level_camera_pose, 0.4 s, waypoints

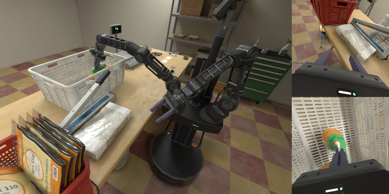R -391 523 1099, -33 94 11, -84 -35 43, 5. L 97 528 548, -71 67 -21, -37 -10 92, 72. Camera 712, 5 59 80, 100 -8 0
R402631525467594511416465543005 L524632387429567479463490592072

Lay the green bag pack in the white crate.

R404651524470595510415469543007
